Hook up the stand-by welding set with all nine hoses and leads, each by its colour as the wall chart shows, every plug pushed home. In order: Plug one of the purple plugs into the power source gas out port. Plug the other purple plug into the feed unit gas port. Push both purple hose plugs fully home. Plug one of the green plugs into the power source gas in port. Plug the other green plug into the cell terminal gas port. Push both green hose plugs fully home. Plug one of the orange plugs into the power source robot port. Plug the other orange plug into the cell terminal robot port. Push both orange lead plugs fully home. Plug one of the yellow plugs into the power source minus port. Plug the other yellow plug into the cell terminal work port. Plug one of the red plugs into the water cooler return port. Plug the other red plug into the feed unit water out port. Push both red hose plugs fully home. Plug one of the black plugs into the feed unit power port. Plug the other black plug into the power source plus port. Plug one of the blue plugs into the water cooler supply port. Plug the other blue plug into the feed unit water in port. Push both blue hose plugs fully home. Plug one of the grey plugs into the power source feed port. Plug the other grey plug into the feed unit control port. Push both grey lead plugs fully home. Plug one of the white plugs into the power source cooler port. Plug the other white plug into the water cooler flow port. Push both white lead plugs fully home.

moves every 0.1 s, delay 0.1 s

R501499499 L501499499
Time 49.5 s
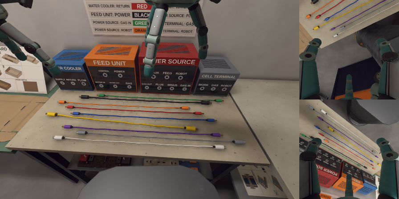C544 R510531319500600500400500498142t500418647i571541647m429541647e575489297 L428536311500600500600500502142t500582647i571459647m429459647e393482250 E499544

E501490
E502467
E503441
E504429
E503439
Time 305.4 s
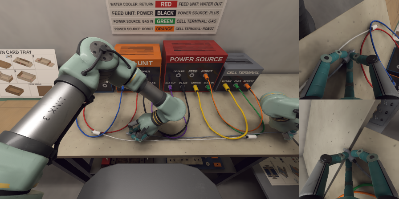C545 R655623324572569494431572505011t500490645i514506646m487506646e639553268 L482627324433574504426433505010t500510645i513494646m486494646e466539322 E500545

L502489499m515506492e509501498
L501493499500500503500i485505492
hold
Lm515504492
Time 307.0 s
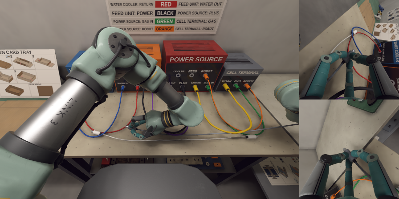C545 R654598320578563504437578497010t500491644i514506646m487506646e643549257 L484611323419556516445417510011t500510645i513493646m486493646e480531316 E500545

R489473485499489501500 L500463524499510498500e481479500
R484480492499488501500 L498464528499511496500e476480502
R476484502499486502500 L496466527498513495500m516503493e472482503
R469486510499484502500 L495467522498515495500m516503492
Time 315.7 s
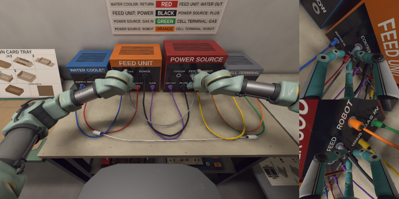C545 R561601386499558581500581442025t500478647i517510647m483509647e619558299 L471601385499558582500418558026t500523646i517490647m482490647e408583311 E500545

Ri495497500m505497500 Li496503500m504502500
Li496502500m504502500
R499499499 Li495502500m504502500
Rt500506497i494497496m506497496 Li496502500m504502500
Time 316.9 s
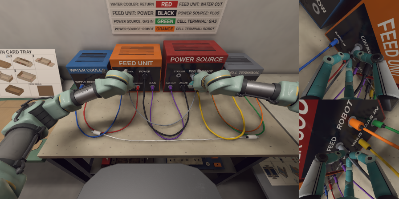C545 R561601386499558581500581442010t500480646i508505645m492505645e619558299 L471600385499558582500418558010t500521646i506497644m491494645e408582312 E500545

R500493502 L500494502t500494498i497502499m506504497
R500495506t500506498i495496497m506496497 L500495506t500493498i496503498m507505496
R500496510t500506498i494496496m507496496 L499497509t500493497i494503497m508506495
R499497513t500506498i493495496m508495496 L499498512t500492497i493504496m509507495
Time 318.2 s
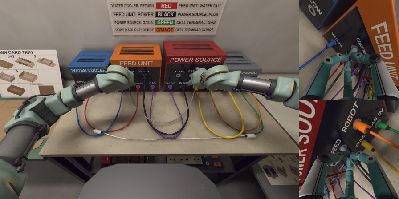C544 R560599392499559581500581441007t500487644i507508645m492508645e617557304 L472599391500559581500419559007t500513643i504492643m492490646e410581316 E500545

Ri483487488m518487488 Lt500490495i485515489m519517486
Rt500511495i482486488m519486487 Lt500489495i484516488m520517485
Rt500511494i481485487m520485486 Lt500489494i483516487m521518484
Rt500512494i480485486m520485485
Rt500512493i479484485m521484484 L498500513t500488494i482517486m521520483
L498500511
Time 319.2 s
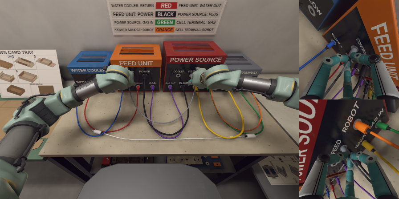C544 R560599391499559581500581441007t500488643i507508645m492508645e617557304 L471598390500558581500419558007t500512643i503491643m493489646e409581315 E500545

L496500510
L497500511
L497500513
hold
L497500514
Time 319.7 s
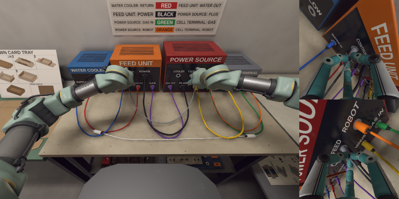C544 R560599392499559581500581441007t500488643i507508645m492508645e617557304 L471599390500558581500419558007t500512643i503491643m493489646e409581315 E500545

hold
hold
hold
hold
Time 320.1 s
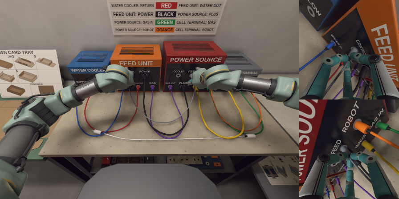C544 R560599391499559581500581441007t500488643i507508645m492508645e617557304 L471599391500559581500419559007t500512643i503491643m493488645e410581315 E500545

R500499505 L498500504
R501499500 L498500499m521519483
R501499499t500506497i487489491m514489490 L498500498t500494497i490512492m514515489
R501498498t500496501i502498498m499498498 L499499498t500504500i506503499m498506497
Rt500490503i513504502m488504502 L499499498t500511503i516494503m488497501
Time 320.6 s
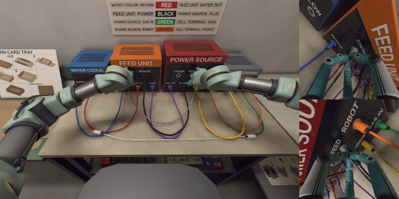C544 R560599390499559581500581441007t500487644i507507644m492507645e618557302 L471599390500558581500419558007t500513644i503492643m493489646e409581314 E500545

R500497498t500489503i515506503m486505502 L499498497t500511503i519493503m486496501
R500497496t500489503i513506503m486506502 L499497495t500510504i517494504m485496502
R499495493t500496501i506503501m494503501 L499495492t500504501i508498501m492499501
R499492489m499501500 L499493489t500501500i502500500m497501500
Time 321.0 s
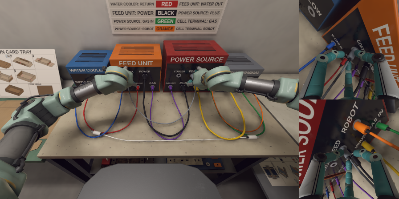C545 R561599388499558581500581442031t500475647i520512647m480511646e618557300 L471599388499558581500419558031t500524647i519487646m481487646e409581312 E500545

R500489487t500502500 L499490487t500499499m501501500
R504483484i499500500 L495483484i499501500m501501500
R508477483 L491477483
R510472483 L489471483
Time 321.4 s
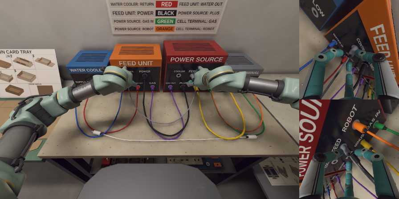C545 R561597385499558581500581442034t500475647i522512647m478512647e620556299 L471597385499558582500418558034t500525646i522487646m478487647e408580312 E500545

R510471485 L489471485
R507478489 L492478489
hold
hold
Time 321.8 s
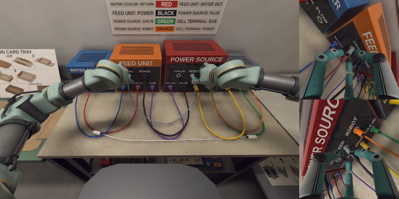C545 R564588381499558581500581442033t500476647i521512647m478512647e624551295 L467588380499558582500418558033t500525646i521488646m478488647e404575312 E500545

hold
R499498499
hold
R499497497 L499497497
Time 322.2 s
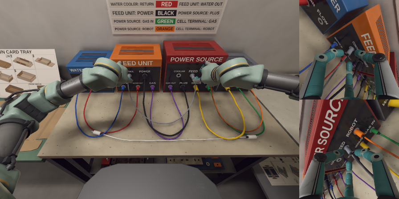C545 R565588381499558581500581442033t500476647i521512647m478512647e624551294 L467588380499558581500419558033t500525646i521488646m478488647e404575312 E500545

R501493493500502500500 L500493493500498499500
R504488488500504500500 L500488487499496499500
R508485482499508501500 L502485479499493499500
R513484477499511501500 L503483472498490499500
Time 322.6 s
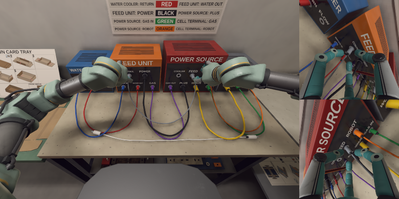C545 R565586379501558581499581442033t500476647i521512647m478512647e624550294 L467586378498558581498419558033t500525646i521488646m478488647e404574312 E500545

R518486471498516502500 L504485464498486498500
R522488467497519502500 L506486460497482498500e519455516
R524493465497522503500e501492497 L507489456497480497500e520429515
R525497464497524503500e501486496 L506491455497478498500e524406513
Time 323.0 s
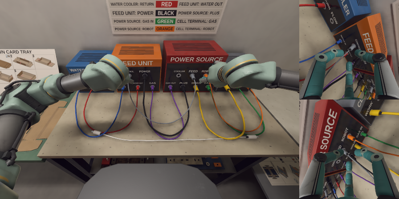C545 R571582371512560579488580441033t500476647i521512647m478512647e626547292 L468582368488560579488420559033t500525646i521488646m478488647e407567315 E500545

R525502465497525503500 L504493453497477498500e531395506
R525506466497526503500 L502495453496475497500e539400500
R524510467496526503500 L501496452496475497500
R522514467496526502500 L501497453496475497500
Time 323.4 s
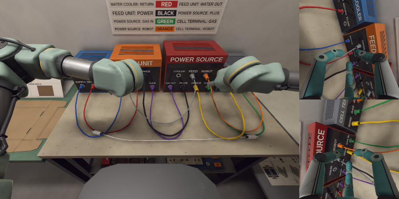C545 R579584360530563572470577444033t500476647i521512647m478512647e626543290 L470581354472563572472423557033t500525646i521488646m478488647e416537318 E500545

R522516468496526502500 L501497453496475497500
R521517468496525502500 L502498453496475497500
R521518467497526503500 L502498452496476497500
R521518466497526503500 L503498452496476497500e540465487
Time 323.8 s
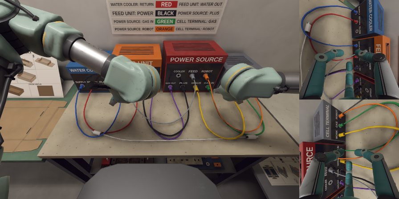C545 R588590349547567557452574453033t500476647i521512647m478512647e625539291 L471580338455567559454426549033t500525646i521488646m478488647e434512314 E500545

R521518465497526503500 L503498453496476497500
R521517465496525503500 L503498453496476497500
R521518464496525503500 L503499455496476497500
R521520464496526503500 L503500456496477497500
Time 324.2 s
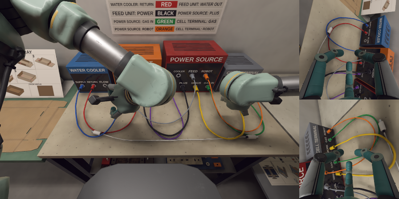C545 R595596338558571541438570465033t500476647i521512647m478512647e624535291 L471580324445571544441429539033t500525646i521488646m478488647e445502310 E500545

R522523464497526503500 L503504461496477497500e521491493
R522526466497526503500 L503508467496477497500
R523530469497525503500 L503513476496477497500
R522533472496524503500 L503517483496478497500
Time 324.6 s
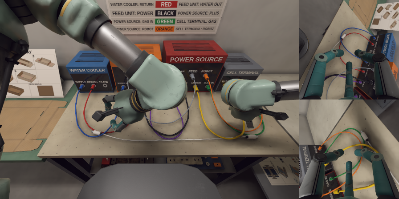C545 R602604328564574522428567481033t500476647i521512647m478512647e625535290 L472582313438574527431433526033t500525646i521488646m478488647e451499308 E500545

R520533472497521502500 L502519490497480497500
R518530471497518502500 L502519495498483497500
R513523472498514501500 L501515498498487498500
R509516476499510501500 L500511499499491498500
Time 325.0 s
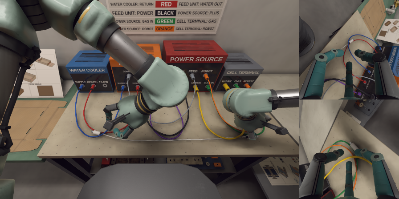C545 R608614319565576506424565494033t500476647i521512647m478512647e627539288 L473588310436576513425435514033t500525646i521488646m478488647e453503310 E500545

R505509483 L499506499499495499500
hold
hold
hold
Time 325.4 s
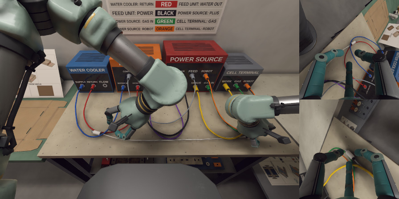C545 R610616315565576502424565498033t500476647i521512647m478512647e629540287 L473590310436577509424436511033t500525646i521488646m478488647e453504311 E500545

hold
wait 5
R504502504500501500500t500503499i498498499m502499499
R511507508t500510497i490494496m510494496
R518513514t500503499i497498499m503499499
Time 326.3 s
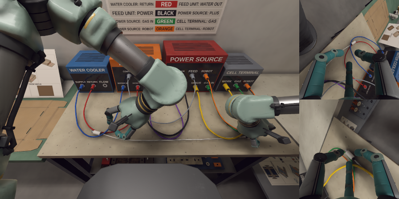C545 R610617315565576502424565498030t500477647i520512646m479512646e629541287 L473590310437577509424436511033t500525646i521488646m478488647e453504311 E500545

R522517517500501500500t500509497i490494496m510494496
R520518515500501500500t500497501i503502502m498501502
R515518510
R508514501
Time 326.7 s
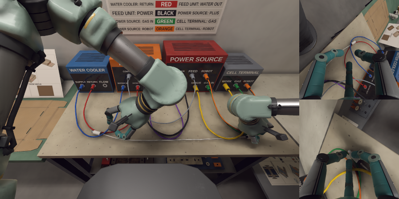C545 R617623321564576501424564499021t500481646i516509645m484509645e631547284 L473590310437577509424436511033t500525646i521488646m478488647e453504311 E500545

R503510493
R498506487
R495505483
R493504481
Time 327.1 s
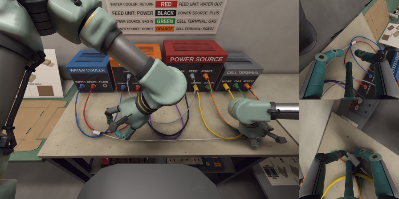C545 R618626319565576501424565499025t500480646i518510646m482509646e632548284 L473590310437577509424436511033t500525646i521488646m478488647e453504311 E500545

R491503480t500496500i503502500m497504500
R492499481m496506501
R492494483499501500500m496508501 L499500499
R491485487500504500500m498502500
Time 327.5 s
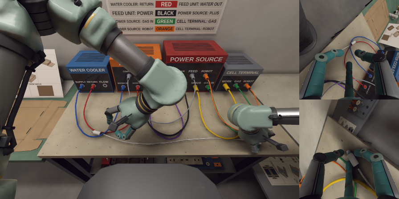C545 R616627313564576501424564499031t500476646i520512646m479512646e632549283 L473590310437577509424436511033t500525646i521488646m478488647e453504311 E500545

R489479489500508500500
R484475488500514500500m501499500
R481475487500518500500
R481478487500518500500e487480515
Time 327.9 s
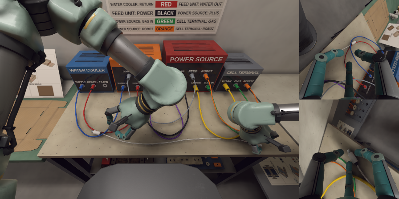C545 R612621309564577494424564507033t500476646i521512646m479513646e630542286 L473590310437577509424436511033t500525646i521488646m478488647e453505311 E500545

R484482489500516500500e490487511
R490488492
hold
hold
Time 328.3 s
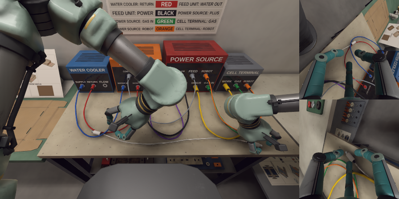C545 R608617306563577486425564517033t500476646i521512646m479513646e628539288 L473590310437577509424436511033t500525646i521488646m478488647e453505311 E500545

hold
hold
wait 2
R502504504500502500500i499499500m501499500
R505510509500503500500t500504499i495497498m505496498
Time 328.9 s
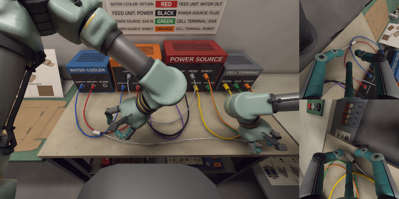C545 R608616306562577485425564518033t500476646i521512646m479513646e627539288 L473590310437577509424436511033t500525646i521488646m478488647e453504311 E500545

R509517515500505500500t500501500i499499500m501499500
R511522517500506499500t500504499i495497498m505497498
R510524515500506499500t500501501i500500501m500500501
R507523511t500502499i498499499m502499499
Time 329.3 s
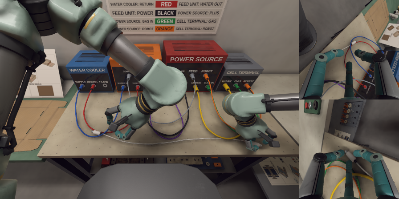C545 R611623311562576481427565522024t500479646i517510645m483510645e627544290 L473590310437577509424436511033t500525646i521488646m478488647e453504311 E500545

R503519506t500500501i501501501m499501501
R501514502t500502499i497498499m503498499
R500508500t500506498i493496497m507496497
Rt500509497i489493495m511494495
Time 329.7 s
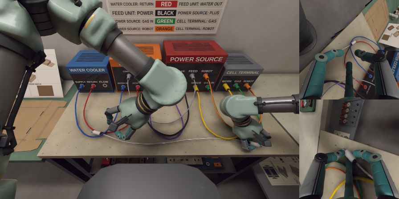C545 R612628313562576480428565523023t500480646i516509645m483509645e626547291 L473590310437577509424436511033t500525646i521488646m478488647e453504311 E500545

Rt500498502i503502502m497502502
Ri505504503m496504503
Rt500493503i506505503m495505503
Ri505506503m495506503
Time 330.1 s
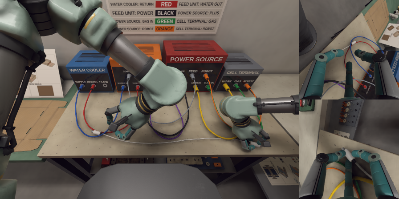C545 R612628313562576480428565523020t500480647i516507645m484507645e626548291 L473590310437577509424436511033t500525646i521488646m478488647e453504311 E500545

Rt500499500i505506503m495506503
Ri506507503m495507503
Rt500506499i500503502m501502502
R500501498i497500501m503500501
R500502498t500506500m503500501
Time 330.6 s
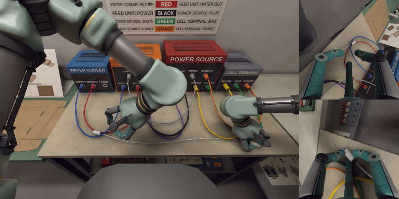C545 R612628313562576480428565523020t500481647i516508646m484507646e626547291 L473590310437577509424436511033t500525646i521488646m478488647e454505311 E500545

Rt500505500i496500500m505499500
Rt500501500i498501500m502501500
Rt500505497i493499497m507498497
Rt500509495i488496494m512496494
Rt500511495i486494493m515494493
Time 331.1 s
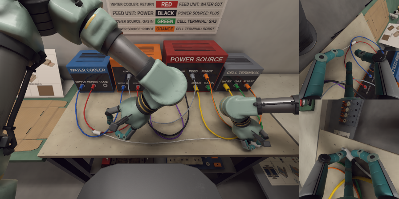C545 R612628313562576480428565523016t500484647i515506646m486506646e626548291 L474590310437577509424436511033t500525646i521488646m478488647e454505311 E500545

R500500498
R499498498499501499500
R498494498499501498500
R498491499499501496500
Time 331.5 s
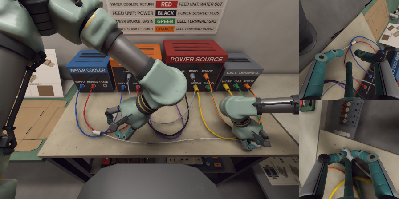C545 R612628313562576480428565523013t500486646i514505646m487505646e626548292 L473590310437577509424436511033t500525646i521488646m478488647e454505311 E500545

R497489499498500495500
R496487500498500494500
R496486500498500494500
R497488500499500495500
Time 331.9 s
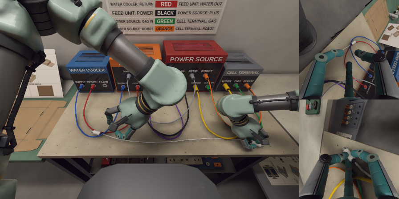C545 R612625313566571478432570522011t500490645i515505646m487505647e622544295 L473590310437577509424436511033t500525646i521488646m478488647e453504311 E500545

hold
hold
hold
hold
R504499498500498500500
